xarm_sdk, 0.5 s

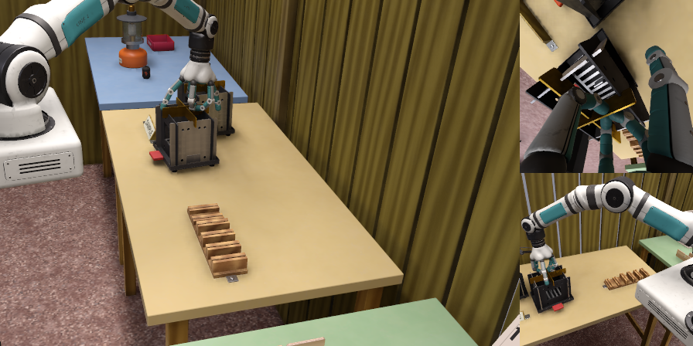R 589 401 980, -12 -9 -99, 0 -100 9, 1, tips 0 -7 132, 90 -29 145, 5 8 133, -6 8 134, -89 -29 145. Base. Camera -4 -1126 1637, 42 78 -47, 89 -45 7
arm.set_servo_cartesian([589.1, 400.7, 979.8, 174.8, 6.7, -0.6])
arm.set_gripper_position(8)
arm.move_thumb(0.0, -7.1, 132.3)
arm.move_index(89.7, -29.2, 145.2)
arm.move_middle(5.5, 7.8, 133.2)
arm.move_ring(-5.8, 7.5, 133.7)
arm.move_little(-89.1, -28.8, 144.8)
base.move(0.0, 0.0, 0.0)

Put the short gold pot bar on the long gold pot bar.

arm.set_servo_cartesian([589.1, 400.7, 975.5, 174.8, 6.7, -0.6])
arm.set_gripper_position(0)
arm.move_thumb(0.0, -2.6, 128.3)
arm.move_index(89.4, -29.2, 145.3)
arm.move_middle(3.0, 2.2, 129.2)
arm.move_ring(-2.8, 2.0, 129.2)
arm.move_little(-89.2, -28.7, 144.7)
base.move(-0.1, 0.2, 0.0)
